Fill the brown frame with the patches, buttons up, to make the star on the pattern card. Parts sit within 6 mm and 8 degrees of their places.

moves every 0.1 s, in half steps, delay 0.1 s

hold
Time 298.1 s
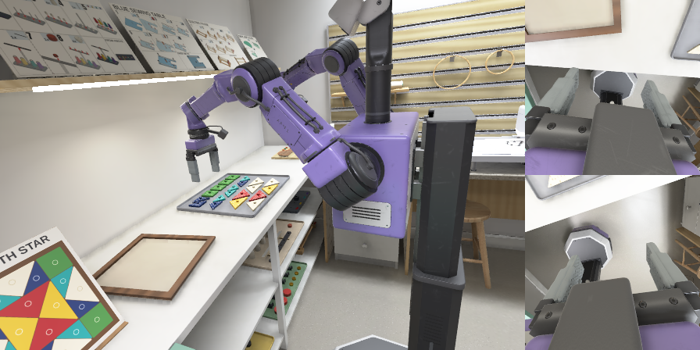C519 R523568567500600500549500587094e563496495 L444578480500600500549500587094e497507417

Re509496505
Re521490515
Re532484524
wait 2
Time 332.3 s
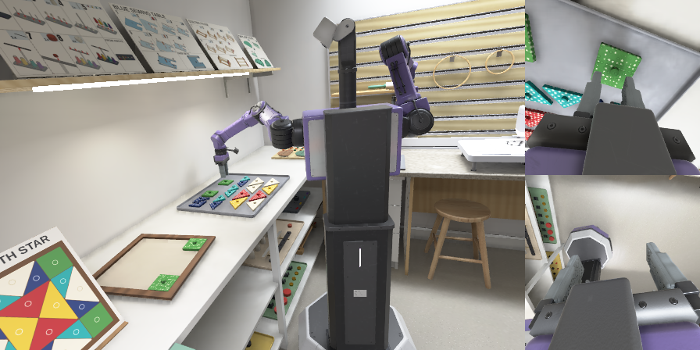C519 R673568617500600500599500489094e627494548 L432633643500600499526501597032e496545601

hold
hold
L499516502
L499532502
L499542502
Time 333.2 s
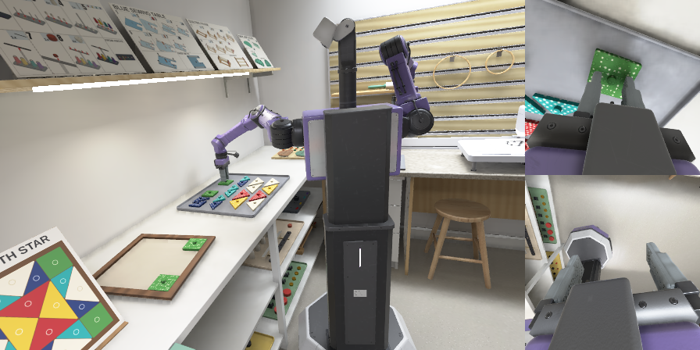C519 R673568617500600500599500489094e627494548 L431640643500600500526500596032e494549601

hold
hold
L500500500500500500468
hold
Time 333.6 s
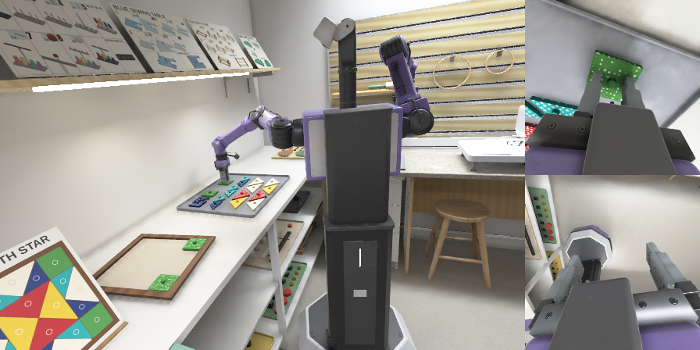C519 R673568617500600500599500489094e627494548 L431641644500600500526500596032e494550601

hold
hold
L500496500
L500484500
L500468498
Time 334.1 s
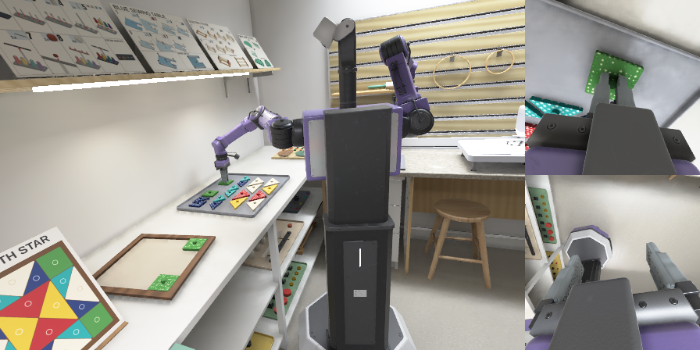C519 R673568617500600500599500489094e627494548 L431641644500600500526500596012e494550601

L497448486
L492436467500496500500e518452496
L484440432500494500500
L474454395500490500500
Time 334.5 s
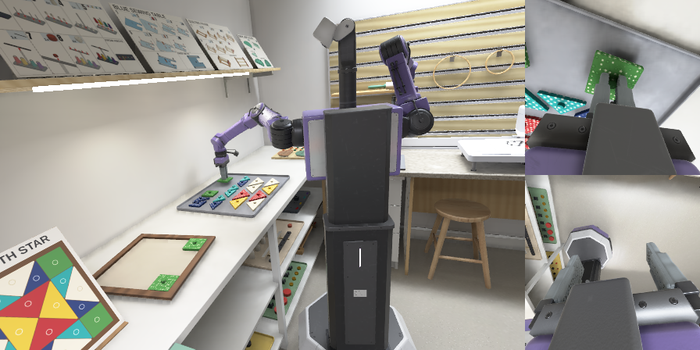C519 R673568617500600500599500489094e627494548 L431635642500600500526500597012e495545601

L467472368500488500500e507446486
R500500498 L464486352498486499500e496454484
L463494348498486500500e488464484
L463498346498486499500e479468482
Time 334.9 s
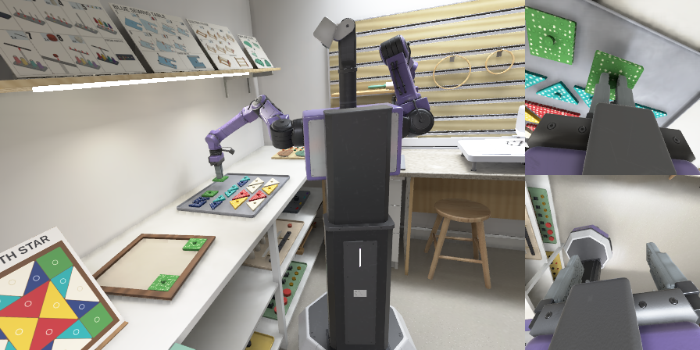C519 R673568617500600500599500489094e627494548 L426629625500600501521499598012e497537599

L463500346498486500500e471474480
L462500345498486500500e462478478
L464500346498486500500e458480477
L464500346500486500500e451484474
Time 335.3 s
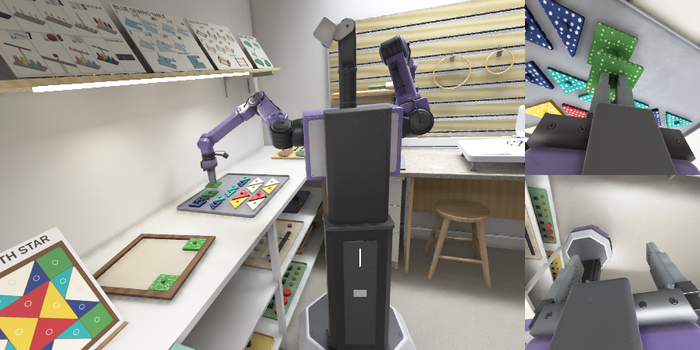C519 R673568616500600500599500489094e627494548 L421629605500600500514500599012e493532596

L463500346500486500500e446488471
L463500346500486500500e439494467
L463500346498486500500e436496463
L463500346498486500500e431502460
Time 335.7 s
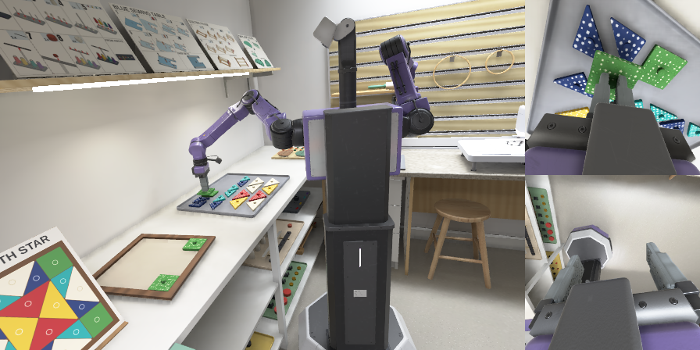C519 R673568616500600500599500489094e627494548 L415629579500600501506499600012e485530592

L464500346498486500500e428504455
L464500346500486500500e428510453
L465500348500486500500
L463500348500486500500
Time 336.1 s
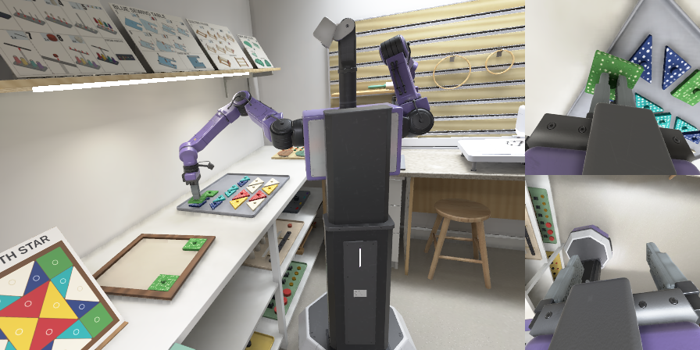C519 R673568616500600500599500489094e627494548 L409629556500600500499500600012e475530585

L463500346498484500500
L463500346498486500500
L463500346498486500500e428532426
L463500346498486500500e431538422
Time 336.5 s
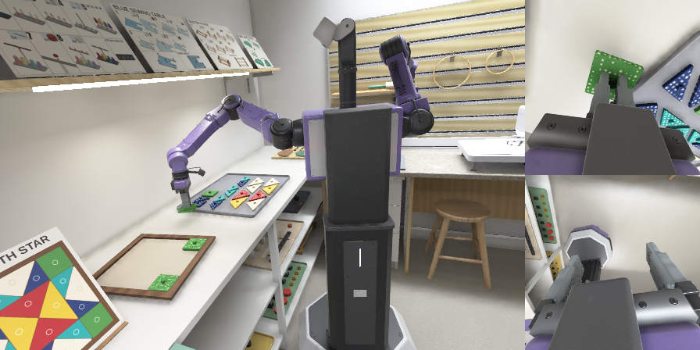C519 R673568616500600500599500489094e627494548 L403629534500600500491500600012e463533575

L463500346498486500500e434544419
L463500348500486502500e436548410
L468504360500488502500
L472506377500488502500
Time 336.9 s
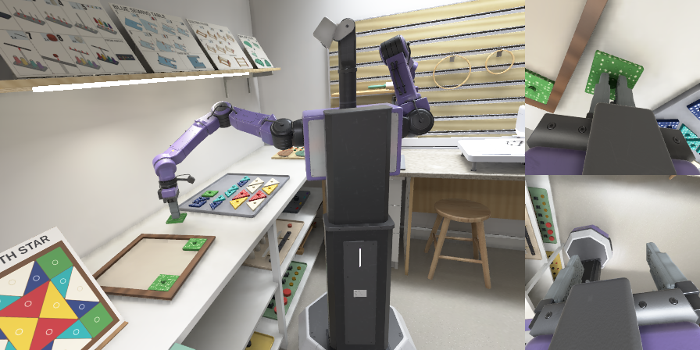C519 R673568616500600500599500489094e627494548 L397629511501600500484500599012e452539563

L478510405
L484512430498494500500
L490512457498496500500
L495510477
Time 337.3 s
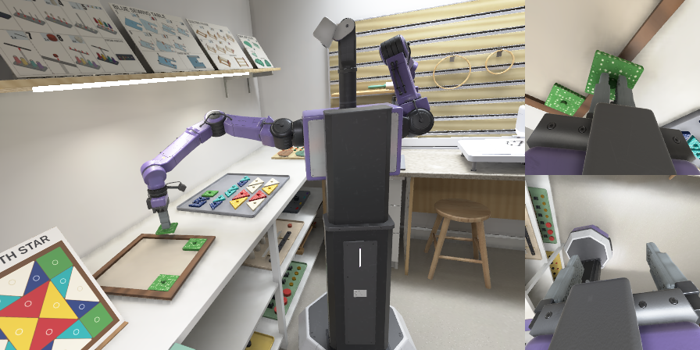C519 R673568616500600500599500489094e627494548 L394630495500600501479500598012e446545552

hold
R500500502
hold
hold
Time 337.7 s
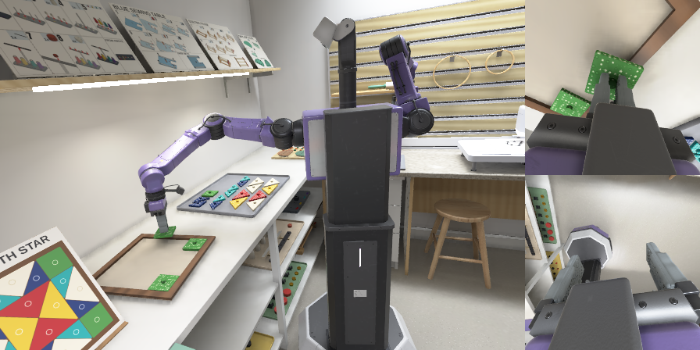C519 R673568616500600500599500489094e627494548 L393632491500600500478500598012e445547550

R500500500
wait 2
B500500491
B500500474
R503500497 L501500504 B500500454
L502498506 B500500440
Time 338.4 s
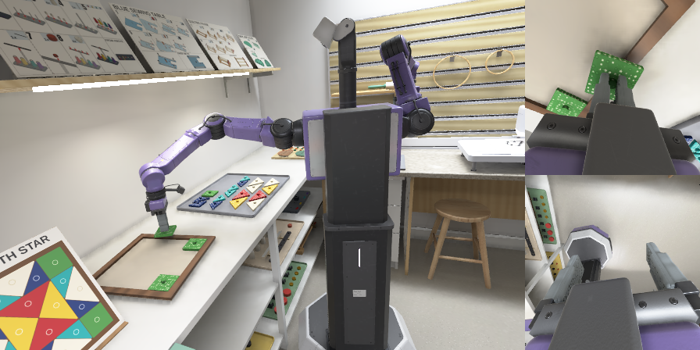C519 R674567615500600500599500488094e628494547 L393632494500600500479500598012e446547553

B500500433
R504500499 B500500433
B499500440
B499500453
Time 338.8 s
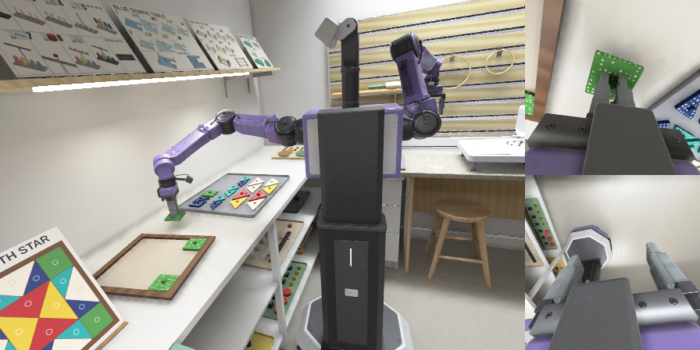C519 R693568594500600500595500469094e635493537 L393632529500600500498500600012e457547575

B499500470
R498500501 B497500487
L498500497 B489500499
R497500502 B477500501
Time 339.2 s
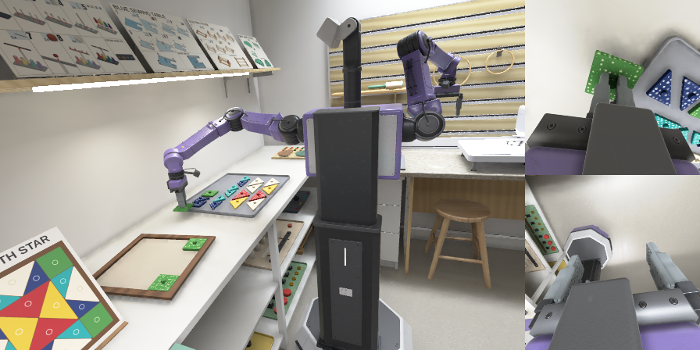C519 R701568582500600500592500460094e637493531 L396631546500600500508500600012e463547586

B463500497
B450501492
B441501492
B435501493
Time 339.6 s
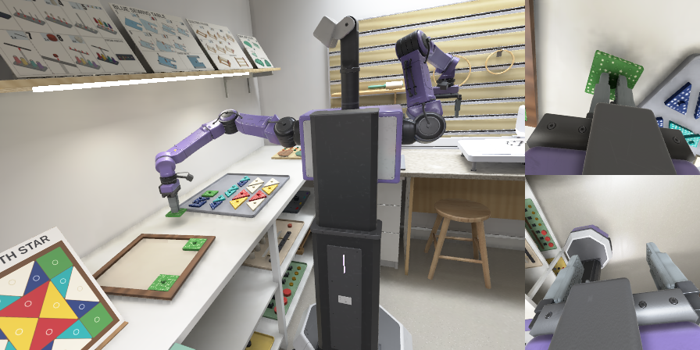C519 R695568576500600499592500462094e632494520 L391632534500600499506501600012e457547572

B433501495
B433502495
B438502496
B445502497
